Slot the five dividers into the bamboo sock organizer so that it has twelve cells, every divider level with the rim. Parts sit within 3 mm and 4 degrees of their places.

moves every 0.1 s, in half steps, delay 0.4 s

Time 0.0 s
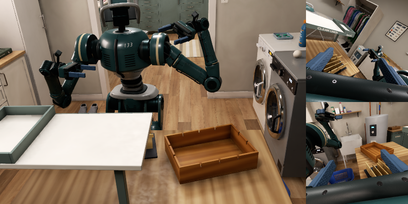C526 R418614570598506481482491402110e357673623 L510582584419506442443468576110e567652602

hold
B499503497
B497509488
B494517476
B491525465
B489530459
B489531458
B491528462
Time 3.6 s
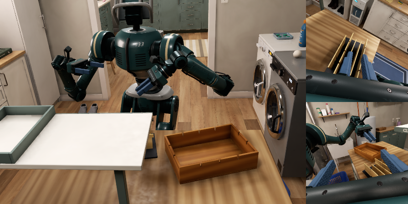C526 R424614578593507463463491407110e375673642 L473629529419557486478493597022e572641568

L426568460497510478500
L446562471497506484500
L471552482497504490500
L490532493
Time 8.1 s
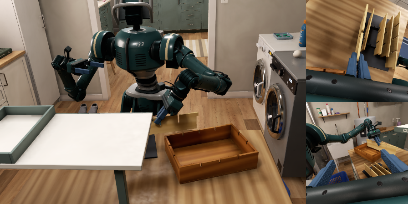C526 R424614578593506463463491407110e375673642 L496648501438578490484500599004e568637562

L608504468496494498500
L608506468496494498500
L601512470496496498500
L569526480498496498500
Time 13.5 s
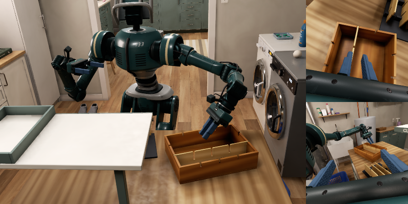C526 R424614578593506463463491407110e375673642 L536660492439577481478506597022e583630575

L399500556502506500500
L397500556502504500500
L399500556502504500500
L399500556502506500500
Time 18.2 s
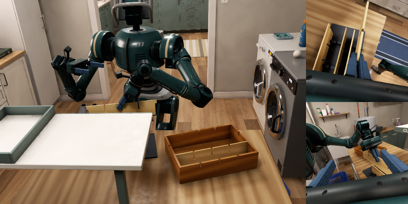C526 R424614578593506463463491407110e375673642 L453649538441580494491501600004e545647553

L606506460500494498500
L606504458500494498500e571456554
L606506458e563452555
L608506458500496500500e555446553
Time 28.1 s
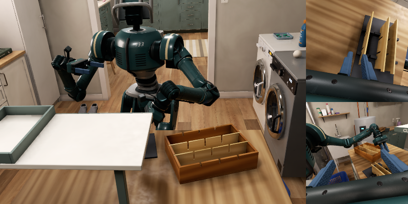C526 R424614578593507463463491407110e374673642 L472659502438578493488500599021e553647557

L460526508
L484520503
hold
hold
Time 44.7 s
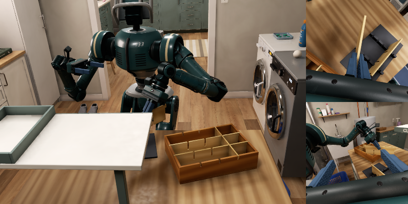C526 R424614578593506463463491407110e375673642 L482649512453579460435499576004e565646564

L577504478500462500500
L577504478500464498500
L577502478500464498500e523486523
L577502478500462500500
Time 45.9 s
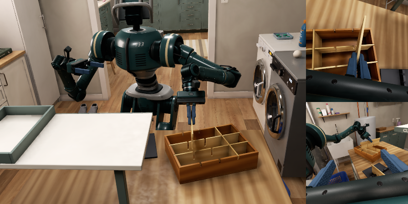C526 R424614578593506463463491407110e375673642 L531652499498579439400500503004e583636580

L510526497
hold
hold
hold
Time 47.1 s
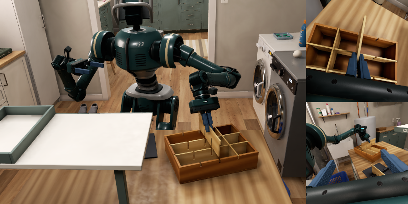C526 R424614578593507463463491407110e375673642 L547658495514579441403500478004e584639583

L500524500
L500524500
L500518498
L500514498
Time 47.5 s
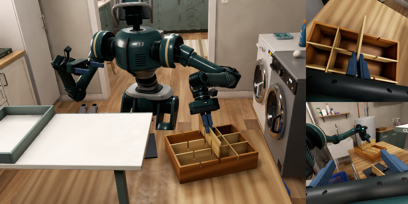C526 R424614578593506463463491407110e375673642 L547660495514581443403500476004e584638582

L500514498
L500518498
L500522500502500500500
L500522504500500500500
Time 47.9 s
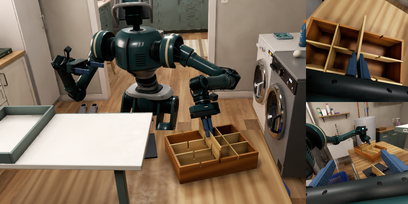C526 R424614578593506463463491407110e375673642 L547664495514581443403500476004e583640583

L498520506500500500500
L498518504500500500500
hold
L500510502
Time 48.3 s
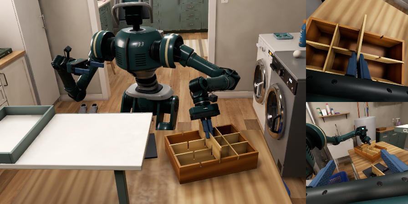C526 R424614579593506463463491407110e375673642 L547666494515580442403500476004e583641583

hold
hold
L500498500
L500490502
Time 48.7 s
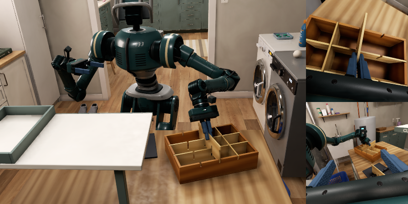C526 R424614579593506463463491407110e375673642 L547668495516578439403501476004e584643585

L500486506506500502500
L498486506506500502500
L498490506
L500496504504500500500
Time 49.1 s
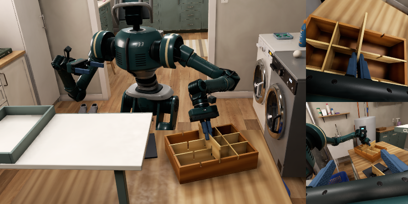C526 R424614578593506463463491407110e375673642 L547668495515578439403501476004e584643585

L500502502
L500504500504500500500
L500506500
L500508500504500502500
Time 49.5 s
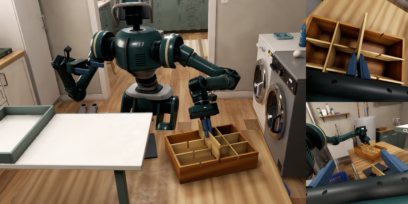C526 R424614578593506463463491407110e374673642 L546665496514581443403500476004e584641584

L500514498504500502500
L500518498504500502500
L500512498
hold
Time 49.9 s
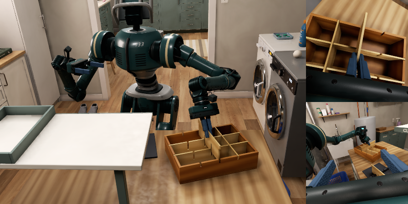C526 R424614578593507463463491407110e374673642 L546666496514582445403501476004e584640584

hold
L500500500
L500502500
L500508500
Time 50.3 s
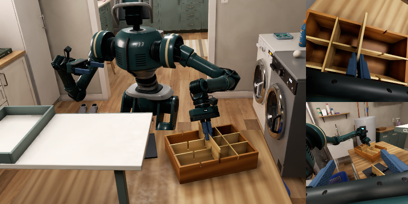C526 R424614578593507463463491407110e375673642 L546669496513583447403500476004e583641583

L502514500
L502518500
L500520500
L500522500
L500522500
L500522500
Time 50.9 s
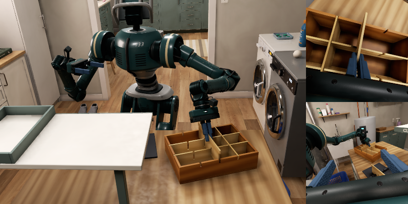C526 R424614578593507463463491407110e375673642 L546670496513583447403500476004e583642584

L500524500
L500522500
L500518500
L500510500
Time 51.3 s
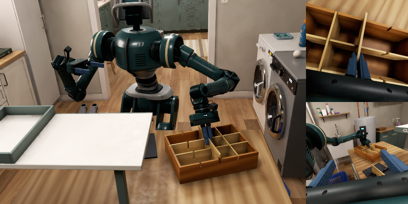C526 R424614578593507463463491407110e375673642 L547675496513583447403500476004e583644585

hold
L500502500500500500500
hold
L500502500500500500518
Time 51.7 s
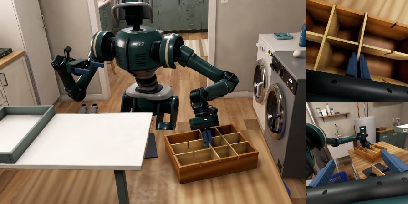C526 R424614578593507463463491407110e375673642 L547679496513583447403500476004e582645586

hold
hold
hold
L500494500
L500472500
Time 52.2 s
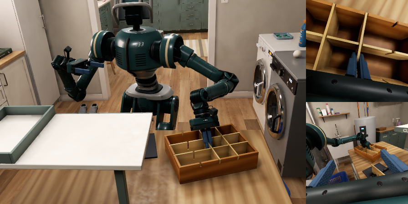C526 R424614578593506463463491407110e375673642 L547680496513584447403500476007e582645586

L500446500
L494420500500502500500
L484410505500508500500
L461428514500520500500
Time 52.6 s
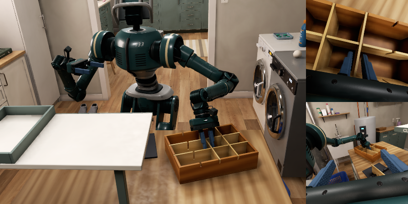C526 R424614578593506463463491407110e375673642 L547680496513584447403500476022e582645586

L435458522500530500500e497492488
L423486524498536500500
L421498526498538502500
L421502526500538502500
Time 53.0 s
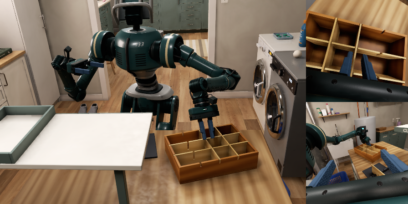C526 R424614578593506463463491407110e375673642 L545665496512584446402500479022e584639582

L421500526500538502500
L421498526498538502500
L421500528498540502500
L421500528498538502500
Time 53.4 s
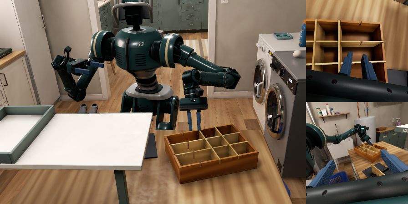C526 R424614578593506463463491407110e375672642 L530659501498583444400500503022e583639580

L421500528498538502500
L421500528500538502500
L422500530500538502500
L424500530498538502500
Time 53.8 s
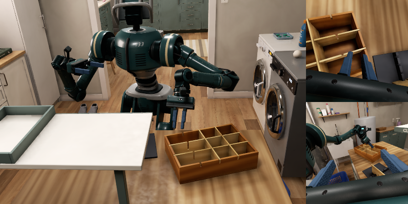C526 R424614578593507463463491407110e375672642 L514659506482583446405499530022e580640578

L424500530498538502500
L424500530498538502500
L423500528498538502500
L424500530500538502500
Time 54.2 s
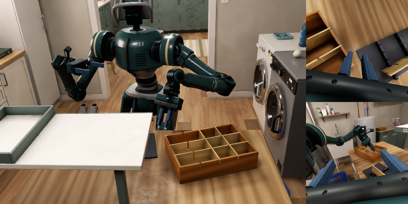C526 R424614578593507463463491407110e375672642 L497659512467582453417499555022e575644573

L424500530500538502500
L424500532498538502500
L426500530498538502500e443520477
L426498530498538502500
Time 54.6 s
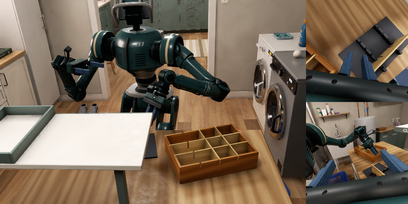C526 R424614578593507463463491407110e375672642 L481660518455581463435499576022e567649568

L426498530498538502500
L428500530498536500500
L434504530498534500500
L451516521498526502500
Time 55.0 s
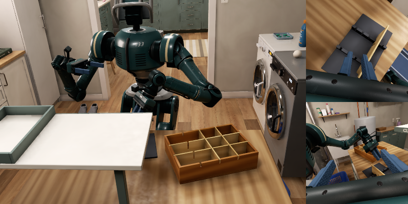C526 R424614578593507463463491407110e375672642 L465660525445580476459499591022e556653562

L471526514500516502500
L488520507
L496508502500502500500
hold
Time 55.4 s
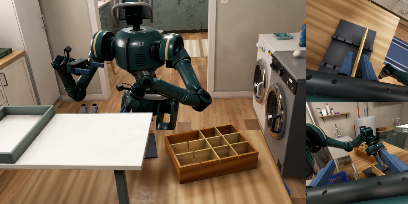C526 R424614578593507463463491407110e375672642 L449660531441580490484500599022e543654557

hold
hold
hold
hold
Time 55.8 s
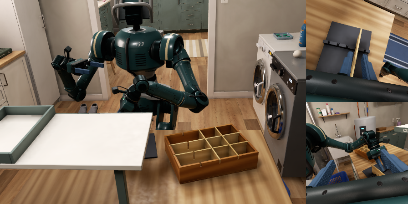C526 R424614578593507463463491407110e375672642 L445663533440580495491500600022e541656558

hold
L502500500
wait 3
L500520500
L500540502500502502500
L500550502
L500548500
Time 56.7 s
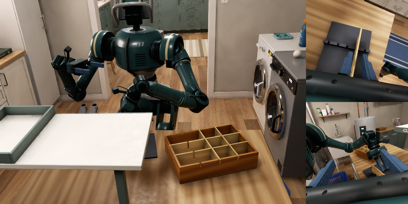C526 R424614578593506463463491407110e375672642 L446663533440579495491500600022e541656558

L498544500
L500540500
L500524500
hold
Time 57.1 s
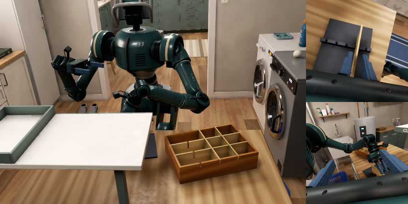C526 R424614578593507463463491407110e375672642 L446670533439579496492500600022e543658560

hold
L500498500500500500478
hold
hold
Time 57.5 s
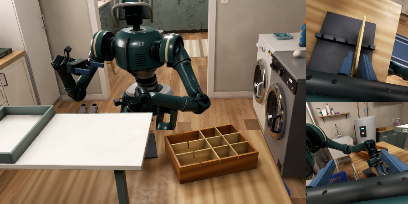C526 R424614578593507463463491407110e375672642 L445678533439579495492500600022e544661563

L500500500
hold
hold
hold
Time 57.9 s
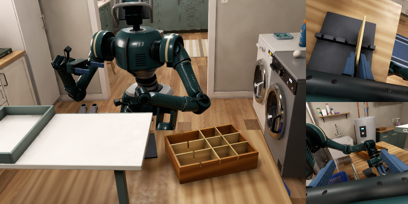C526 R424614578593507463463491407110e375672642 L445678533439579495492500600008e544661563

hold
L500474500
L500442500
L500412498e480474471
L504398498500498500500e476468465
L514394493500492500500e484462467
